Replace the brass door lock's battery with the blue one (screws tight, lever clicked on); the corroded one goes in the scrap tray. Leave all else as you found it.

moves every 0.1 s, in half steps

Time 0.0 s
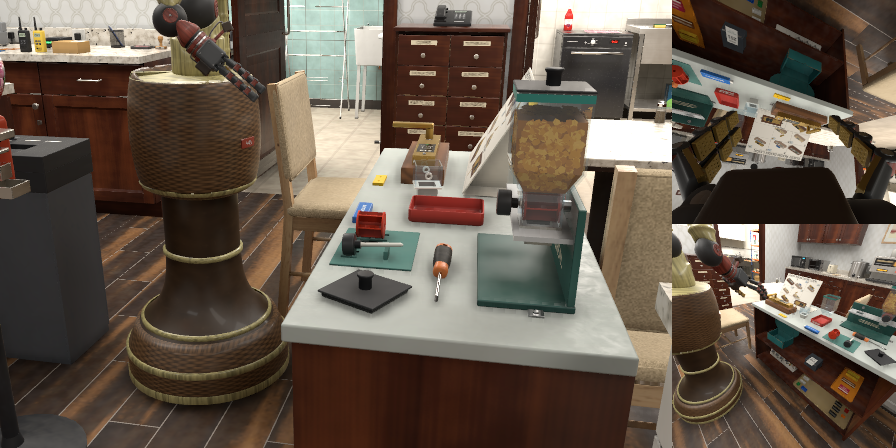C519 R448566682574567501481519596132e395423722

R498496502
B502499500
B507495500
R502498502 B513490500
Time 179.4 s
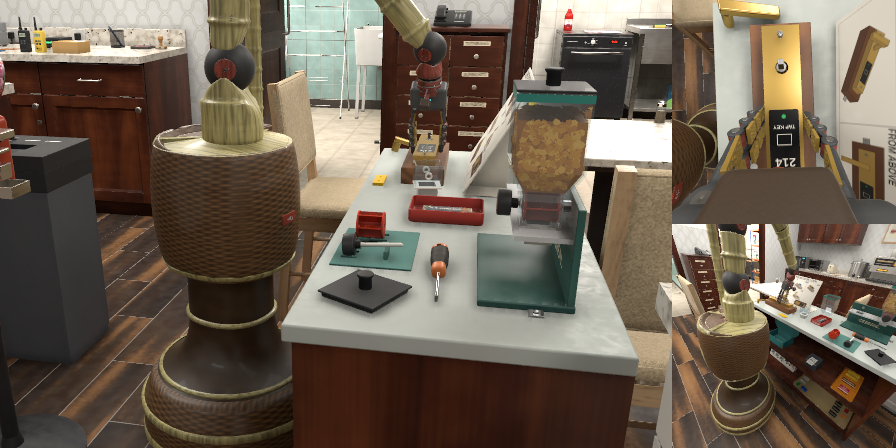C519 R559602712506594534598501482062e479463691

hold
hold
hold
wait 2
R496484497500500498500
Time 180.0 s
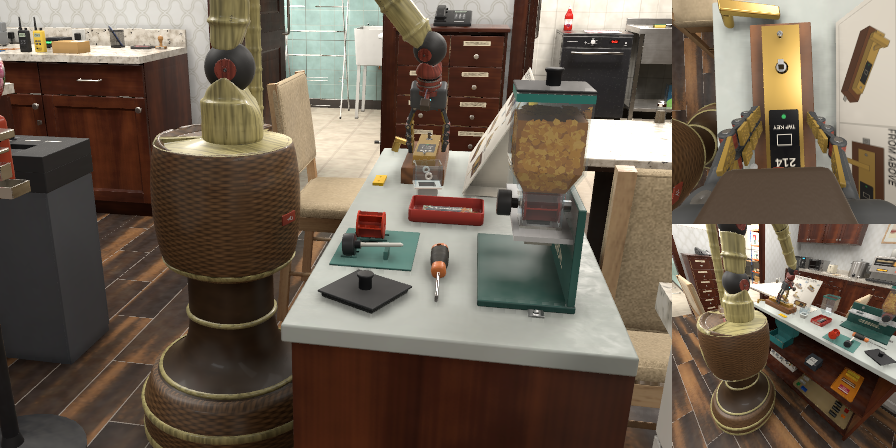C519 R559602712506594534598500482074e479463691

R495468495
R495440489500502498500
R493420479498508500486
R493424457496520499500
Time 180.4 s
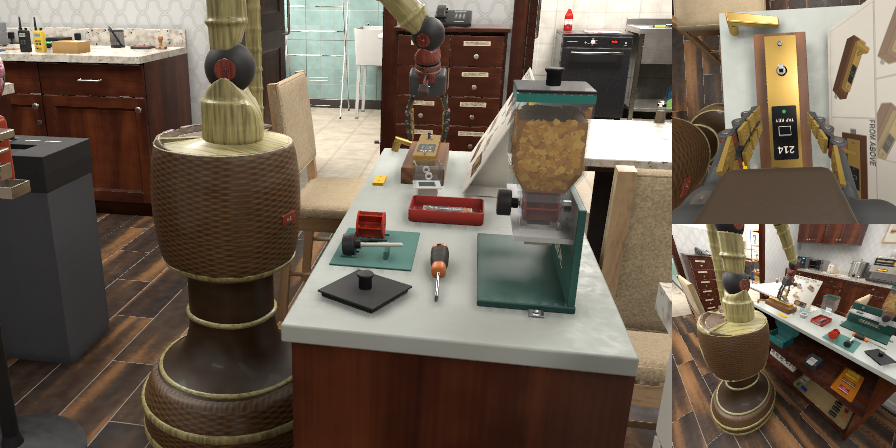C519 R558590709508594533598499479074e471458691

R492444433494534497500
R491464410491550495500
R491476398489560493500
R489484393487564494500
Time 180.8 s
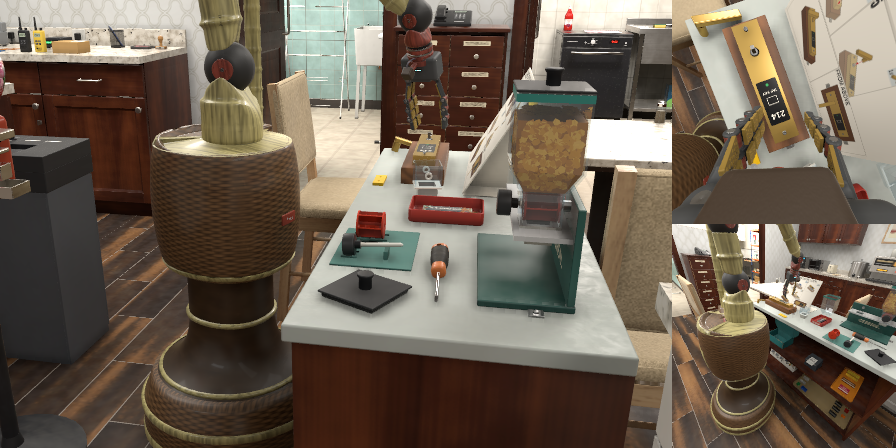C519 R557582691522595523585493447063e459452688

R488486389487566494500
R490488386489566493500
R488490385493566493500
R487490381497568492500
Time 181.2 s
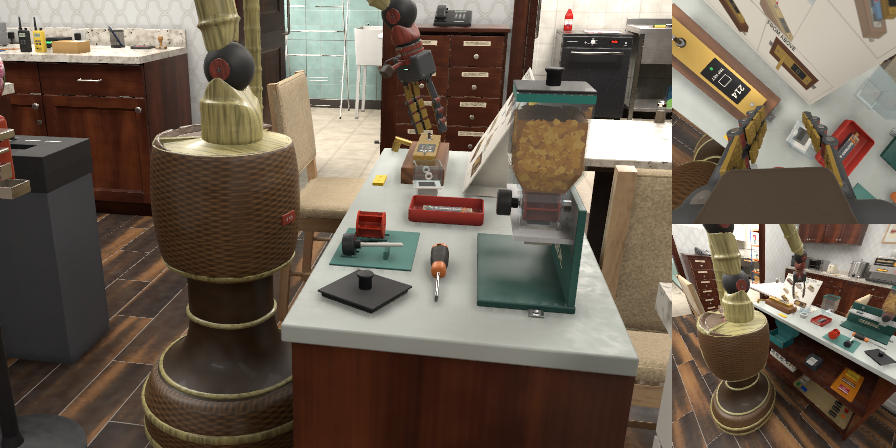C519 R555580666533594503549486414060e452450686

R487492379499568492500
R487494379501566492500
R487494379503566492500
R486494375507568489500
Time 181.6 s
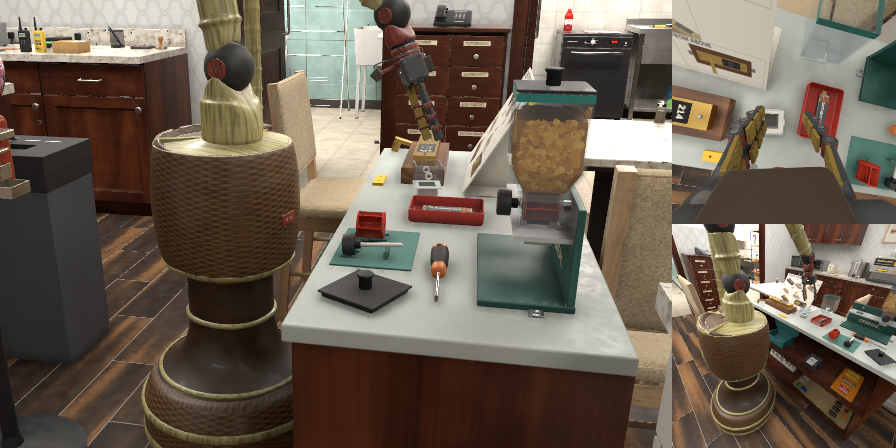C519 R553578640536592488501487401060e452449682

R486496373509568489500
R484498373511566491500
R484500373513566490500
R484504373513564490500
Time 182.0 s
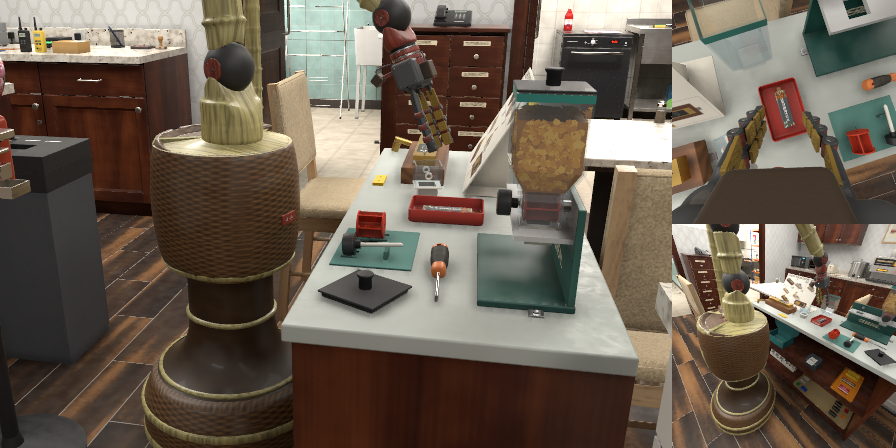C519 R551578613535591480452499412060e456451674

R486508373513564492500
R486512375513564494500
R485516377514562496500
R485522377516560500500
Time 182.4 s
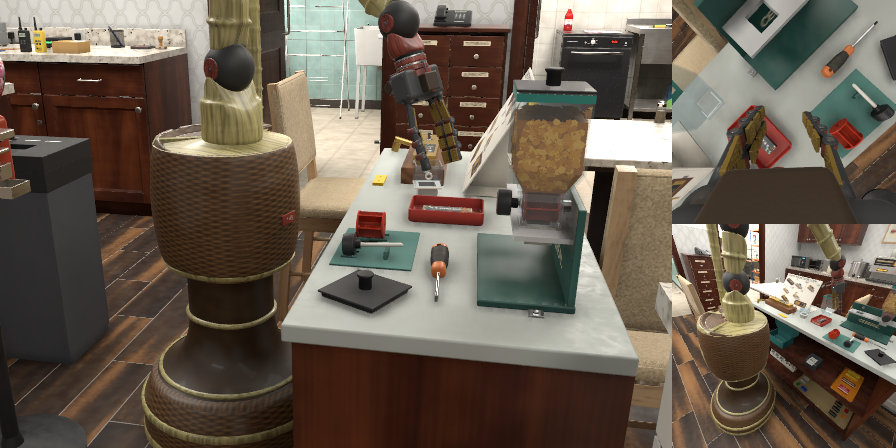C519 R548582585528593476418510444060e464457660

R485524377518560502500
R485532379518560502500
R485534381519558504500
R486534387521554503500
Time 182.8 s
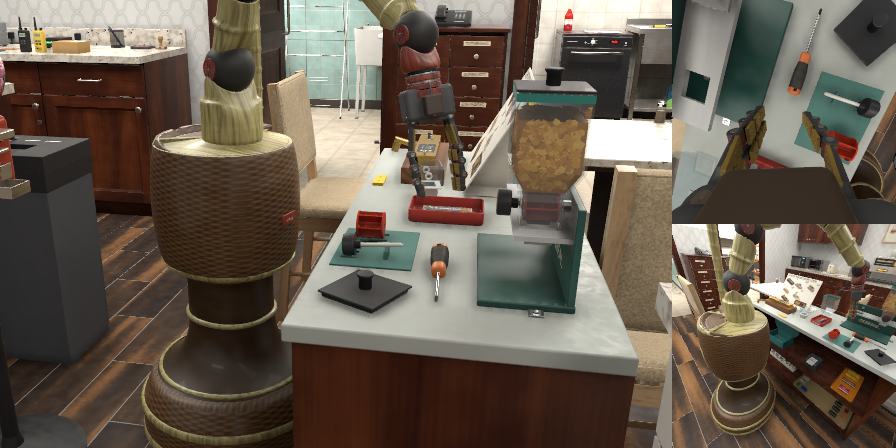C519 R545589559516597481402513487060e473469641

R489532397519550504500
R491524425512538502500
R494512454506524501500
R496500482
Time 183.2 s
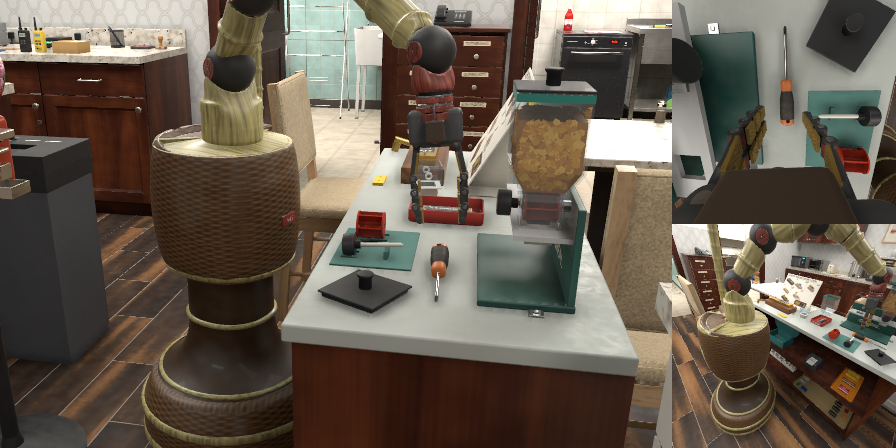C519 R544595541509599489402510517060e478482626

hold
R500498502498500500500
R500498502
hold
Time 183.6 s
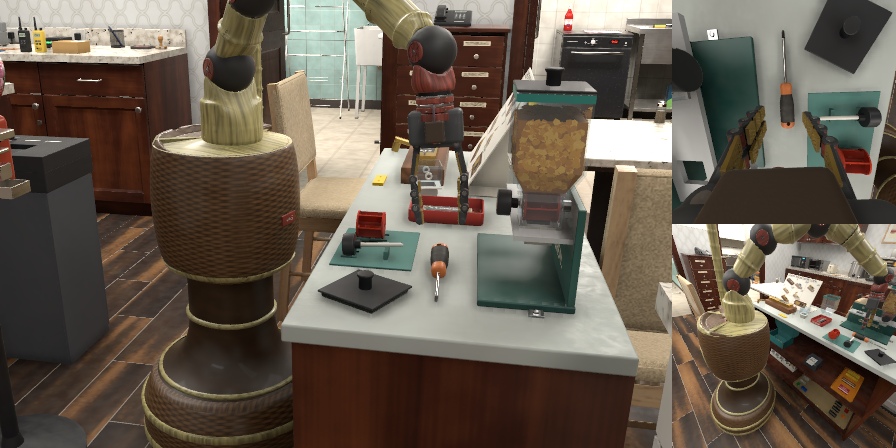C519 R544595540508599489402510518060e479482625

hold
hold
R500496504
R501496506
hold
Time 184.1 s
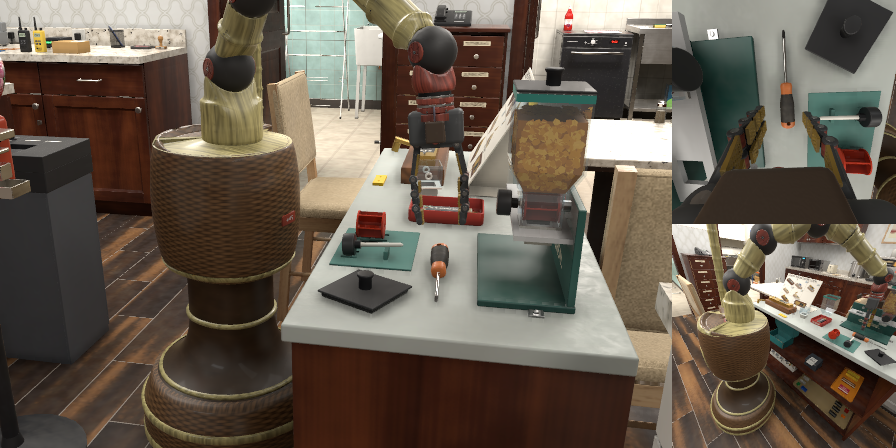C519 R544595541508599489402510518060e479482625

R499494504
hold
hold
R498508500504500501485
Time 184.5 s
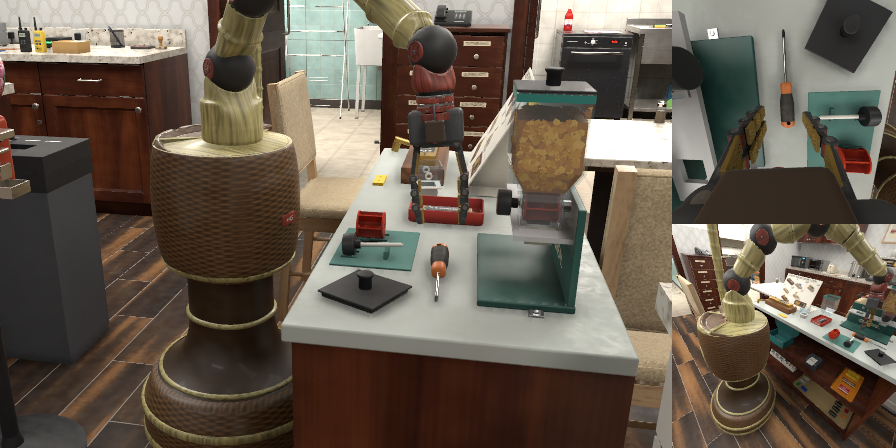C519 R544595541508599489402510518060e478482625

R500520498507498505500
R500538496511496509500
R501548496513496510500
R500552496511496509500
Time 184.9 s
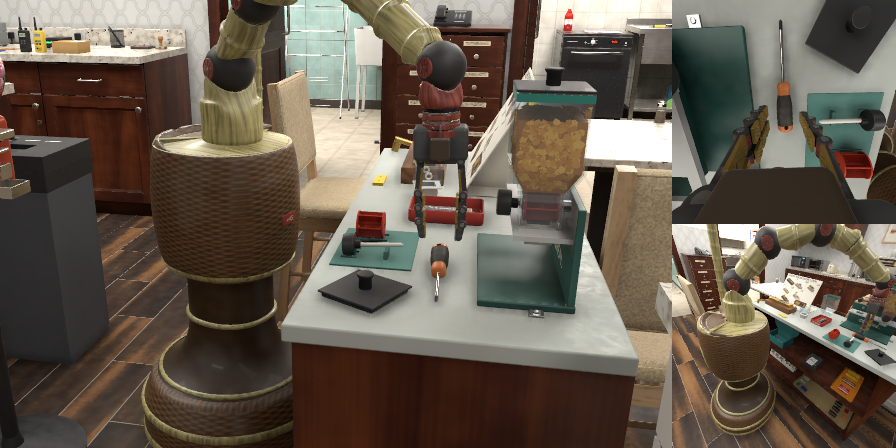C519 R544603540502600497401503517046e483491619

R498548498507498505500
R498538502
R499532504
R499524504
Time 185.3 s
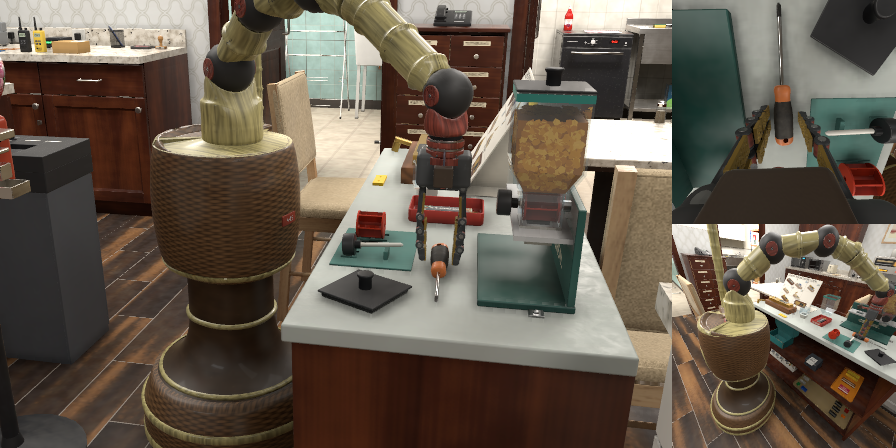C519 R544613539500600500401500516045e485498616

R500516502
hold
hold
R498496502500500500460
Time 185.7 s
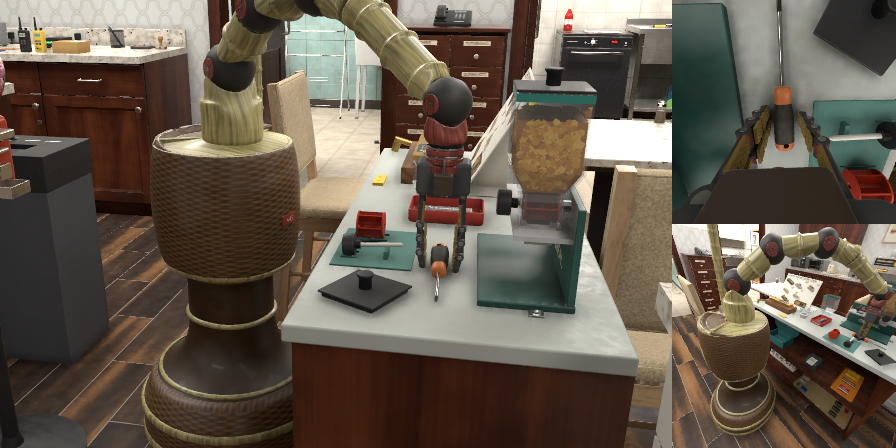C519 R544615539500600500401500516045e485500615

R498496502500500500460
R498496502500500500460
hold
hold
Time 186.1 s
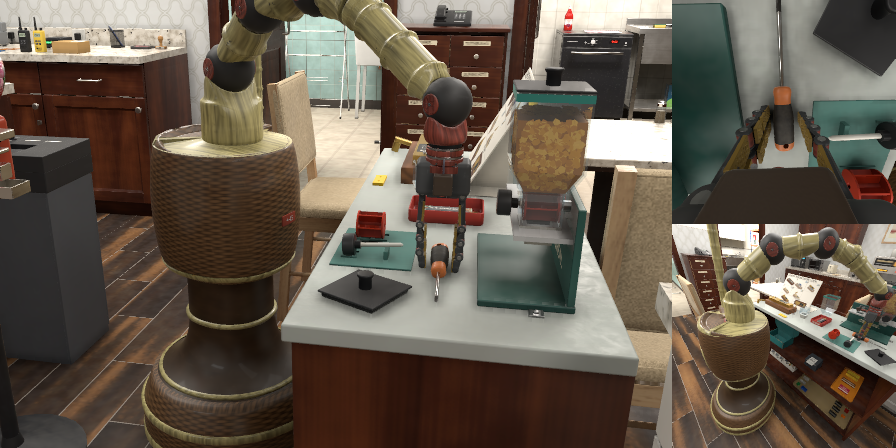C519 R544615539500600500401500516043e485500615

R499496504498500500460
R499496504498500500464
hold
R500496502
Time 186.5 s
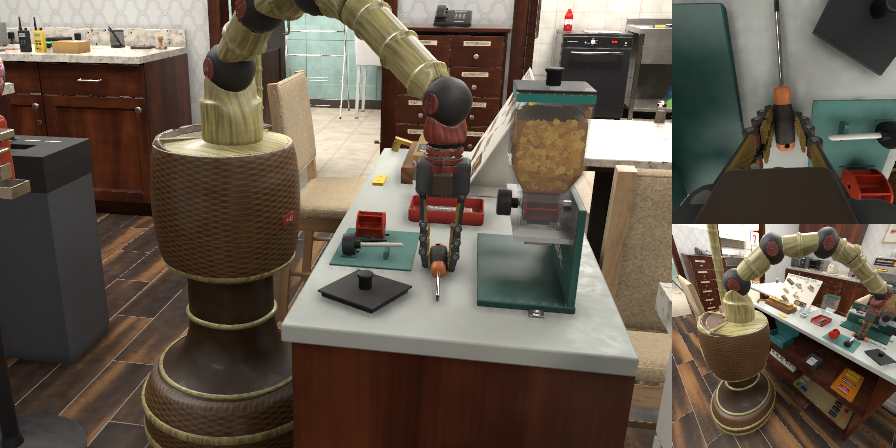C519 R544615539500600500401500516032e485499616

hold
hold
hold
R498484502
R498468502
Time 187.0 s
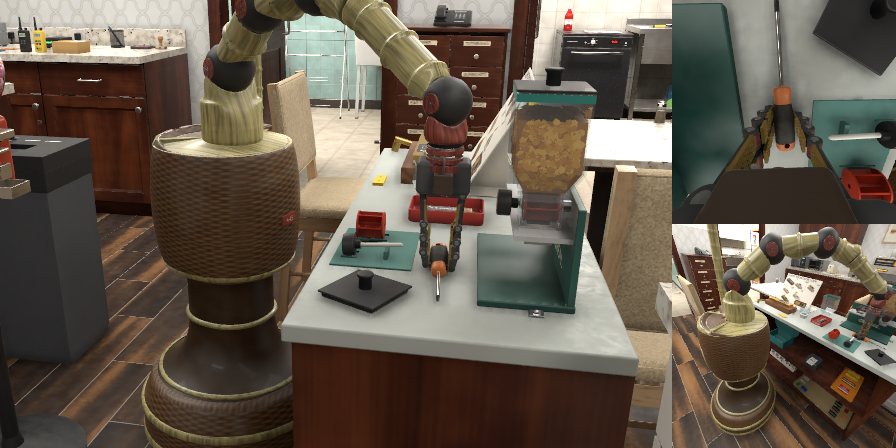C519 R544615539500600500401500516032e485499616

R498440502
R499420506
R498416514500498498500
R496424529498496496500
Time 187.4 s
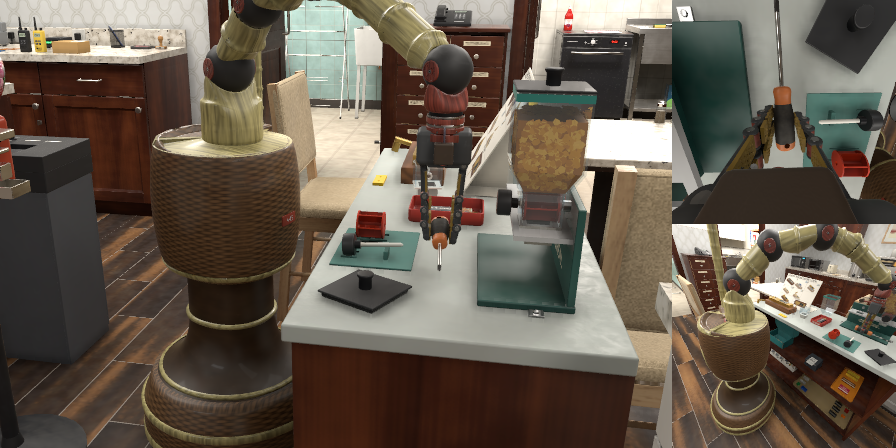C519 R544600540501600499401501515032e483491619

R493438555493494495500
R488450580491492493500
R486462598489490489500
R487470606488490487500
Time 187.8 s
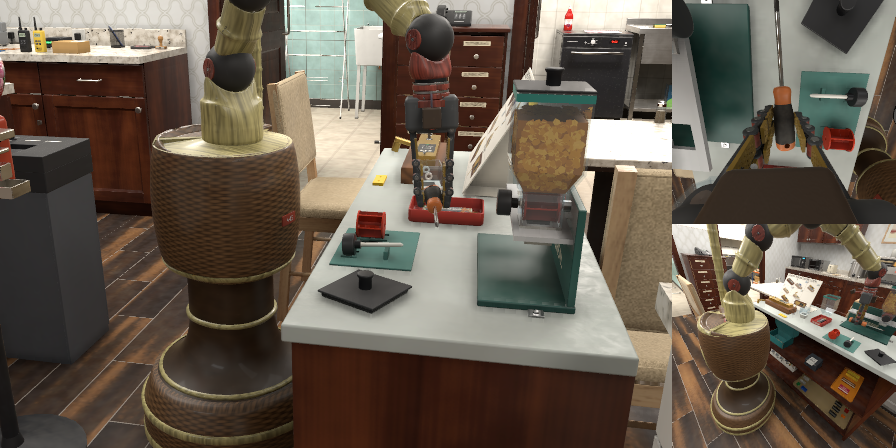C519 R542590556508599492401508509032e475473634

R484474615488490487500
R485476619486488488500
R483476621489486489500
R483478623491484491500
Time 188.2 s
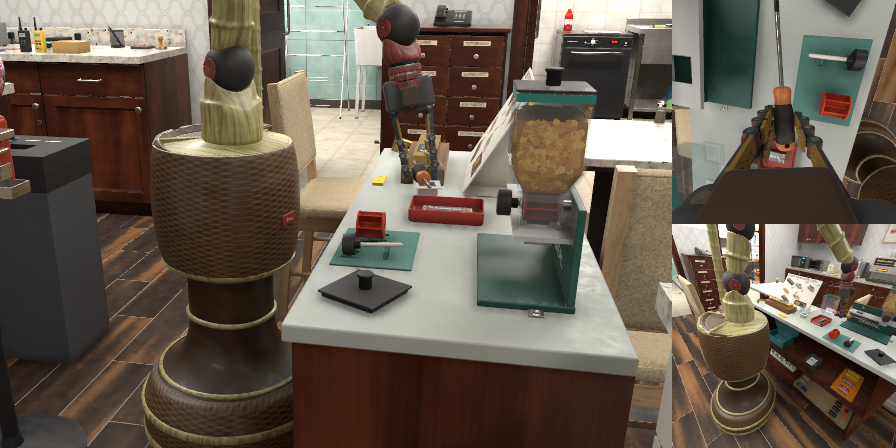C519 R538585581518597483402518499032e464458656

R485480621493484491500
R485484621495482493500
R483486621497480494500
R483488621498480496500
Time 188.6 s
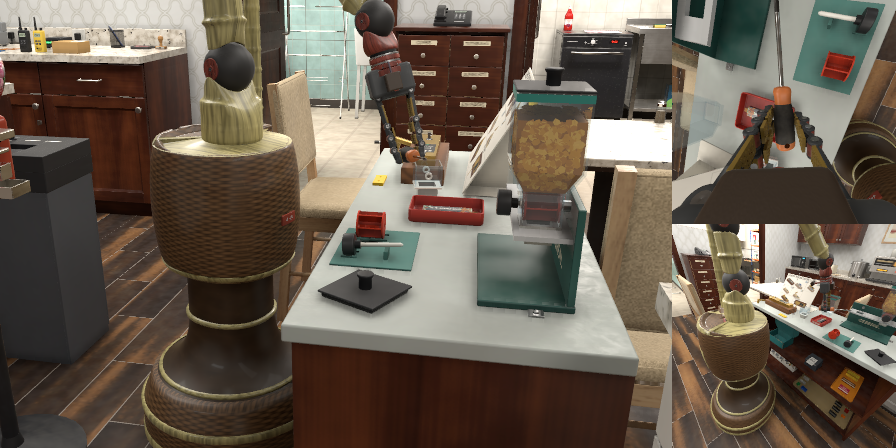C519 R535582608527594480404524484032e452450674

R483490621498478500500
R485492621500476502500
R485494623502474502500
R483496623504472501500
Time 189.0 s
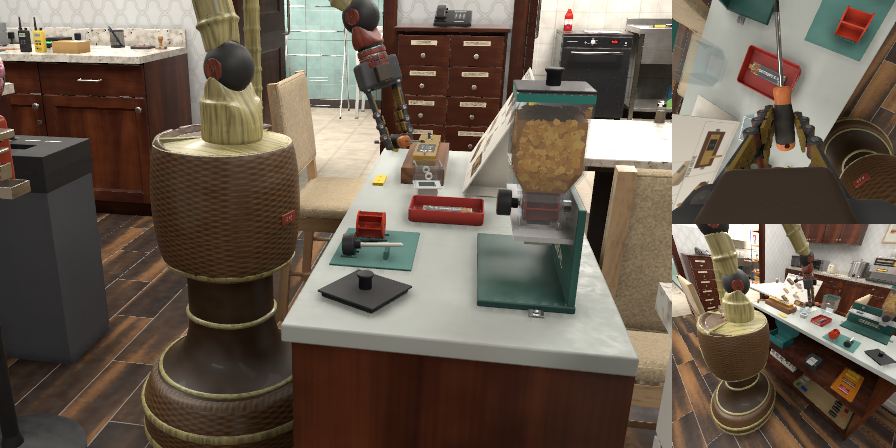C519 R531580635530594483408523467032e440447686

R483496621504472503500
R483496621505472505500
R483498623505472507500
R483498623507472509500
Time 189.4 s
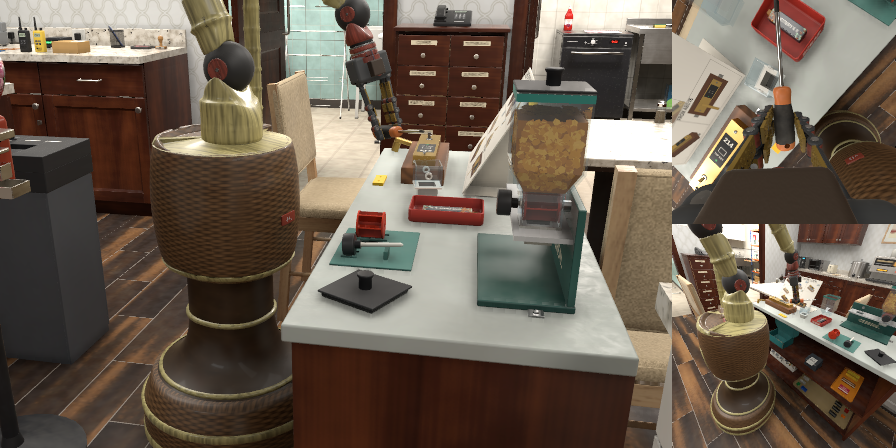C519 R527581662529595490416521449032e431446693

R483498623507470511500
R483498623508468513500
R483500623508468515500
R483500623508468517500
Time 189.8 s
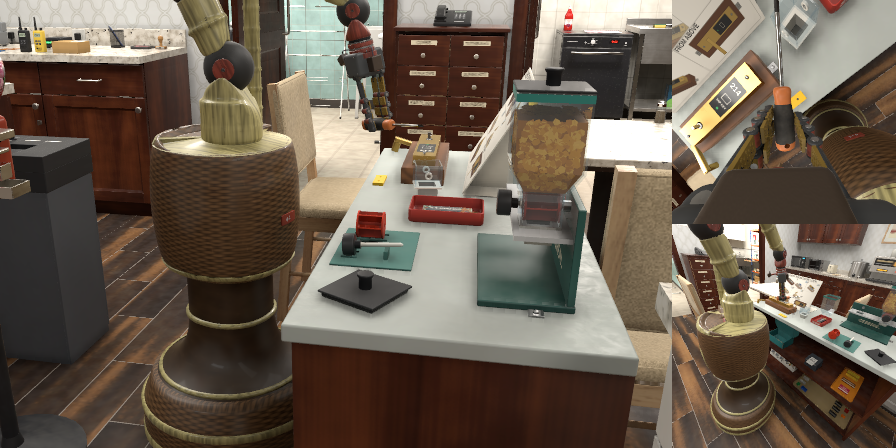C519 R523581689522598498428515432032e428445694

R483500623509466521500
R481500623509466525500
R481500623510464529500
R481500623510464531500
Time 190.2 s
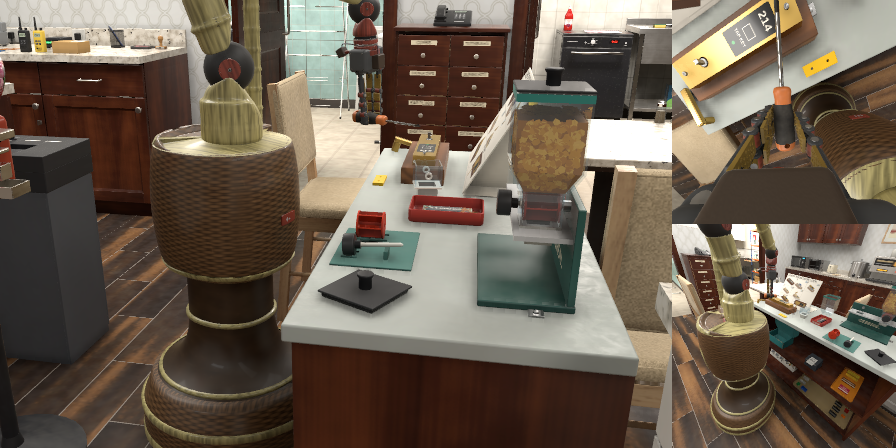C519 R519582716503600505446506416032e438445696

R483500623510464531500
R483500623510464533500
R484502617510466533500
R489508604510468535500
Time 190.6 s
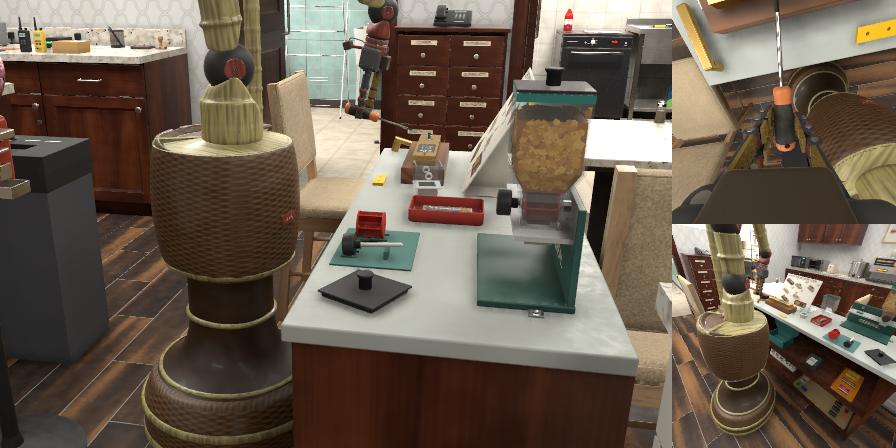C519 R515583742478597507470500405032e456448705

R501518574510478535500
R517528542510488535500
R522528515510494529500
R520522502507498521500
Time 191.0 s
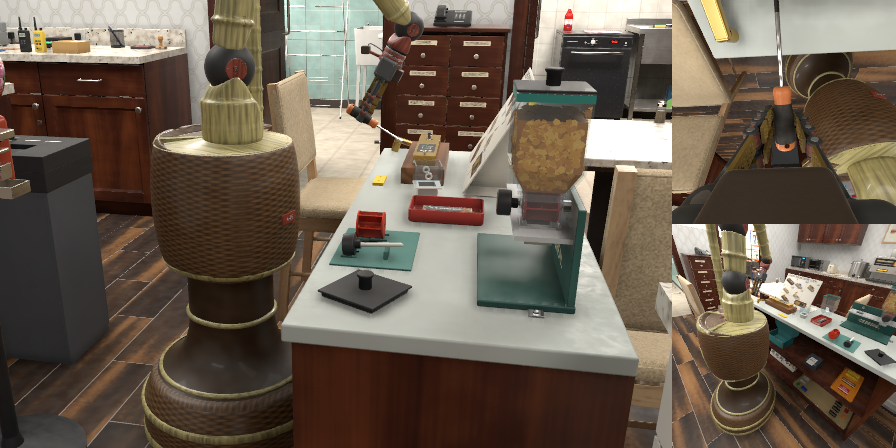C519 R517589753453588508482500402032e477458715

R510512499503500512500
hold
hold
hold
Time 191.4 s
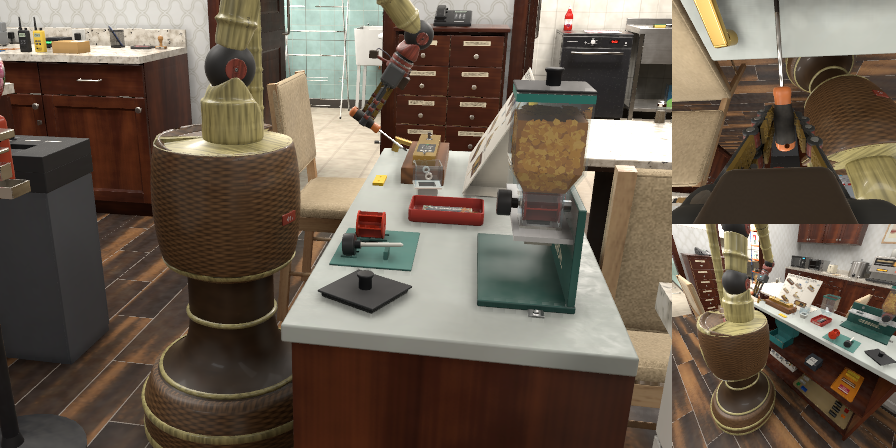C519 R518591753449585510482500402032e481461716

hold
hold
R498498498
R497498494
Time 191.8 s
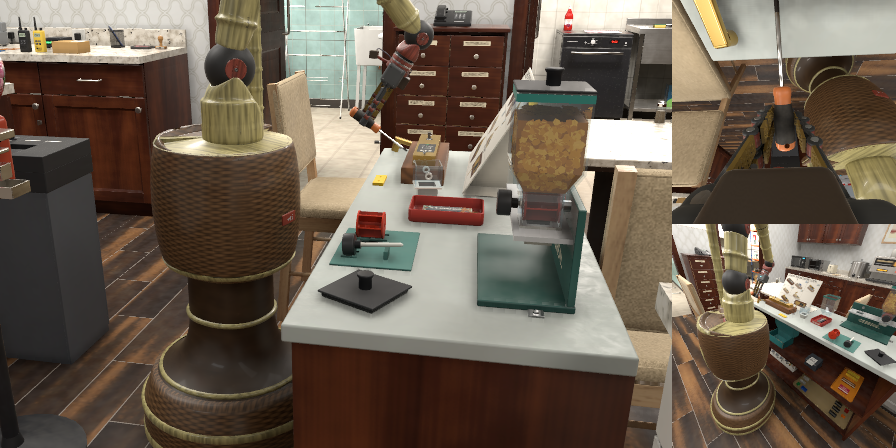C519 R519591753449585510482500402032e482461716

hold
hold
hold
R508486499497500494500
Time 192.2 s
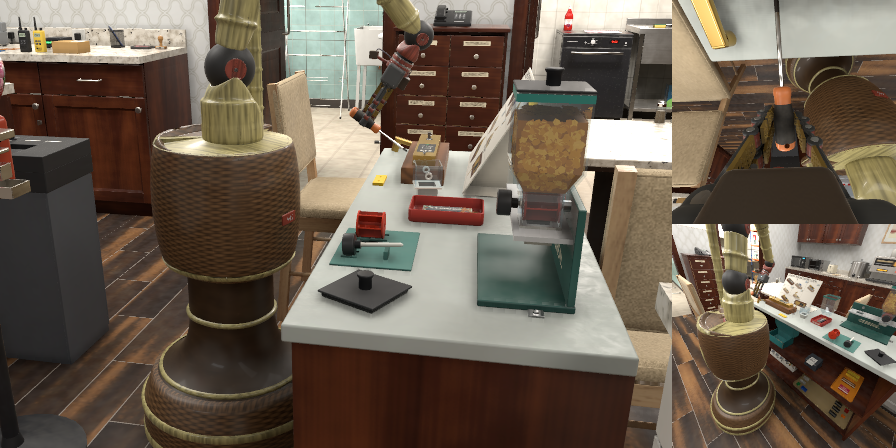C519 R519592753449585510482500402032e482461715

R520474496497500490500
R533462492498500482500
R545454490497500474500
R553450489494500468500
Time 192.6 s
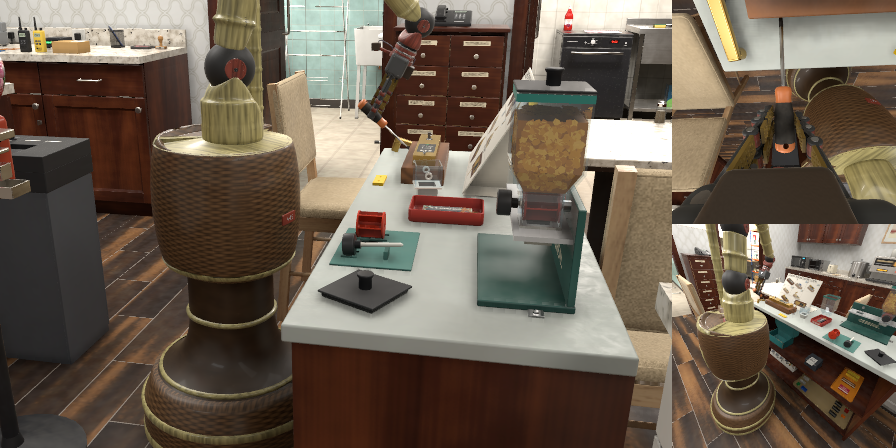C519 R526585751459591508482501402031e476457713

R553454487492500469500
R557460489492500467500
R561466488494500467500
R563474486494500468500
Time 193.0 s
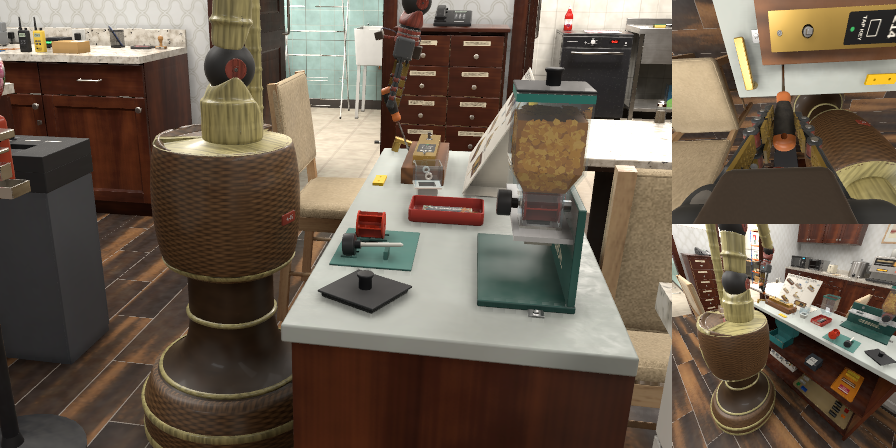C519 R539577749481598503482500402031e469452711

R563478486494500470500
R551486490495500474500
R535488492498498480500
R514480496499484488500
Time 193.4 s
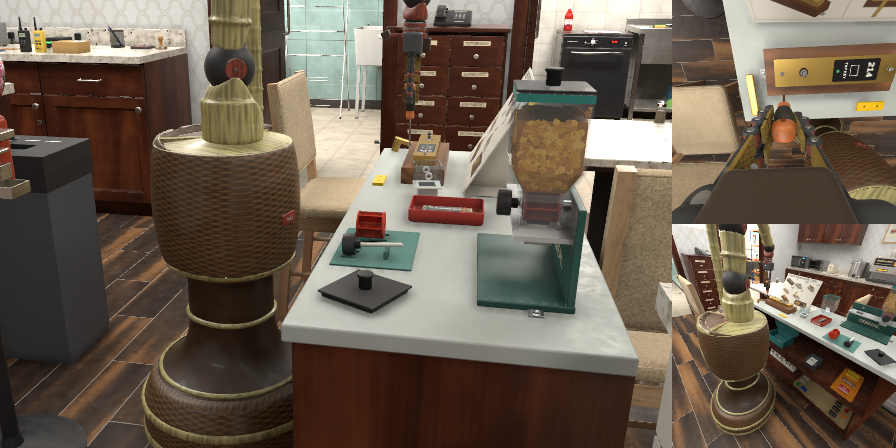C519 R550574747498600500482500402031e467451710

R498468498499466494500
R490454501500438496500
R488448501500412498500
R490450501498398500500
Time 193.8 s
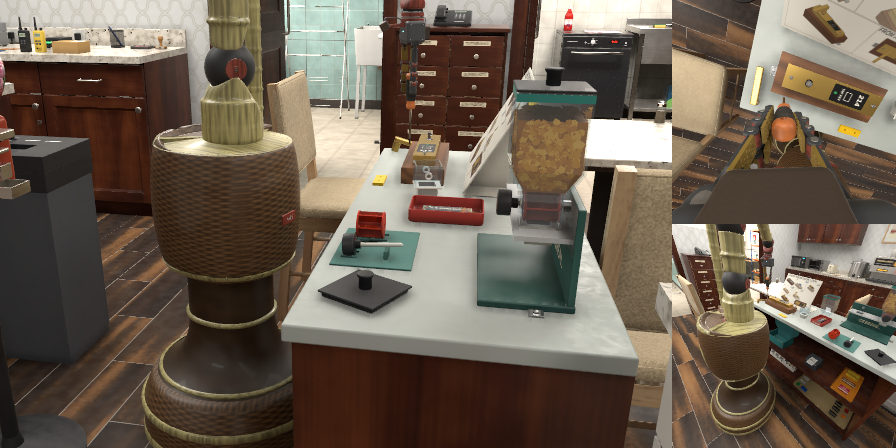C519 R550566747501600500527500404031e462448708

R494458501498394502500
R498462498498392502500
R500464498500392500500
R502468498500392500500
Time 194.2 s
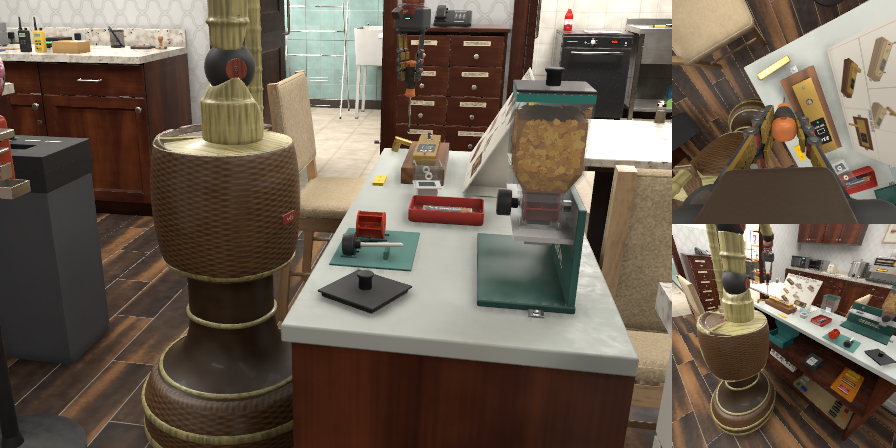C519 R550557747500600500589500454031e460447707

R506474497498392500500
R516484496500392500500
R524492495500392500500
R527498493500392498500
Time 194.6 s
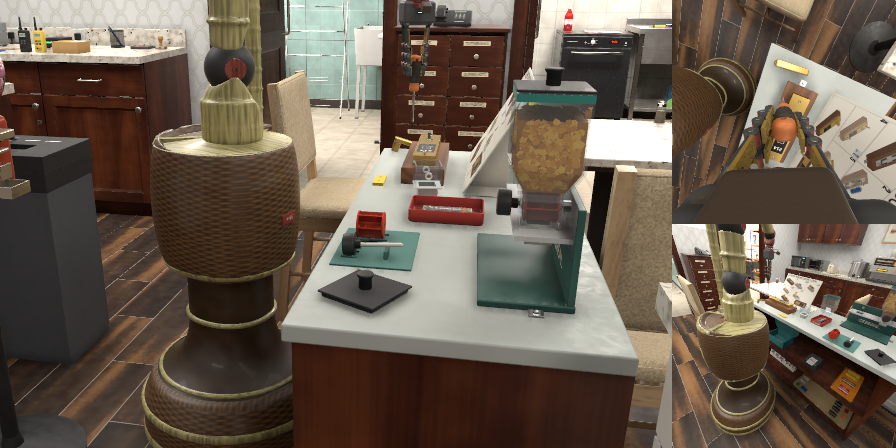C519 R553554746500600500594500534031e462447708

R527500493500392498500
R527500493500392498500
R527500493500394498500
R525500493500404500500
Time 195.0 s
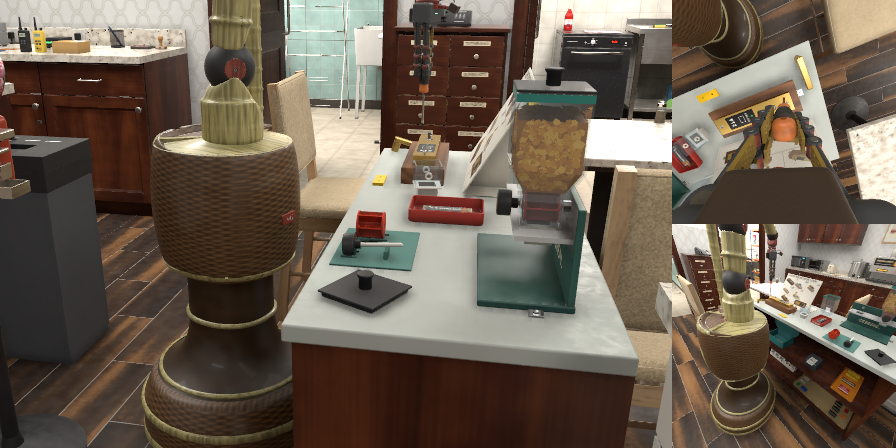C519 R560555745500600500540500592031e467449708

R519500494500422500500
R510496497500454498500
R500496498500484498500
hold
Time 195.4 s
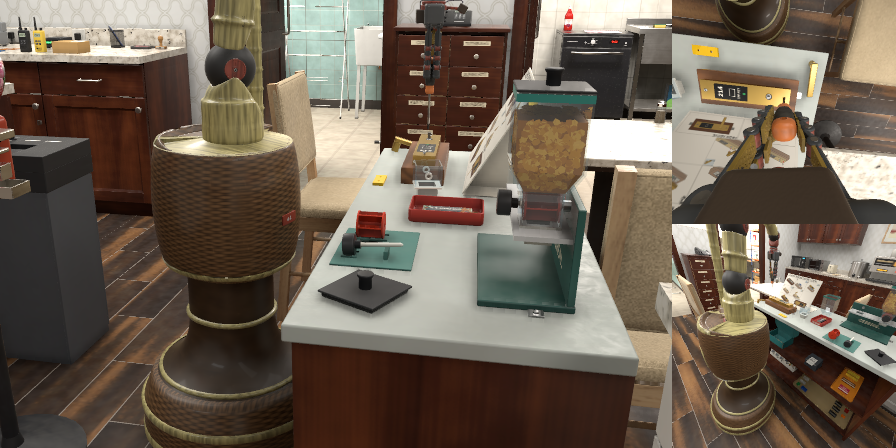C519 R563556744500600500503500600031e469450709

hold
R498496500
hold
hold
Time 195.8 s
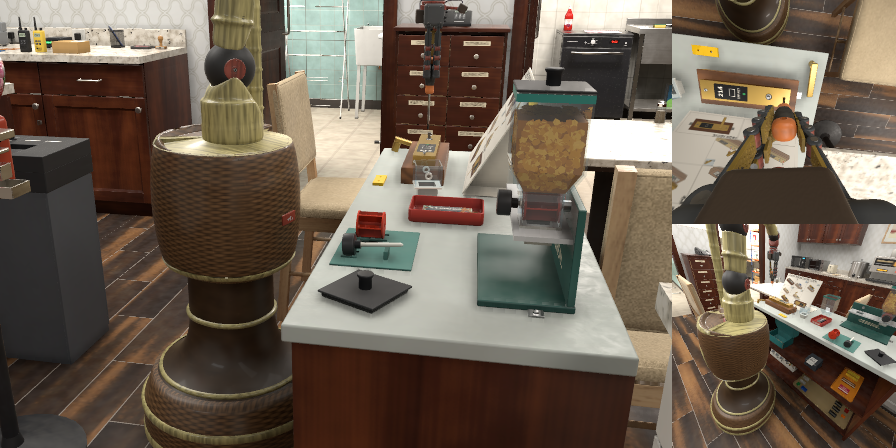C519 R563556744500600500503500600031e469450709

R494494501
hold
hold
hold
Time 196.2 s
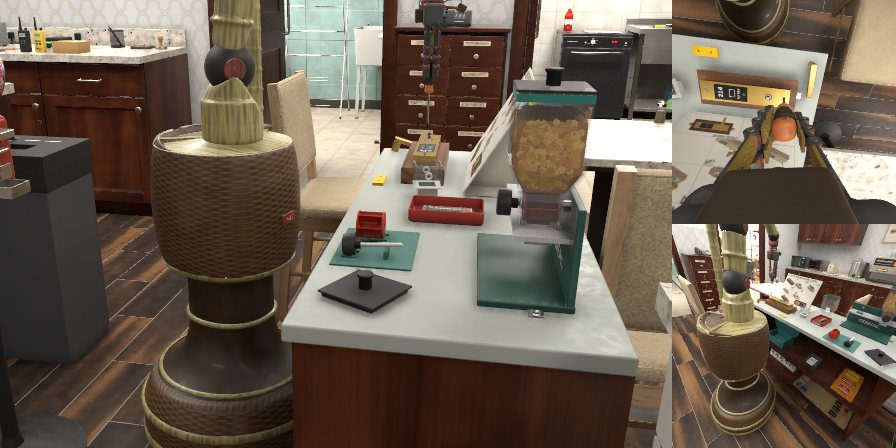C519 R563555745500600500503500600031e469450709

hold
R504502498
R508506499
R508510501
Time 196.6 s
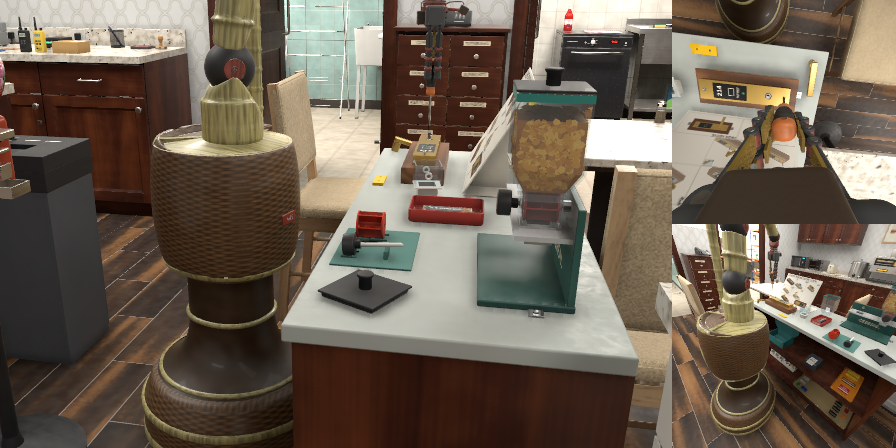C519 R564557745500600500503500600031e470450709

R504510501
hold
R498498498
hold
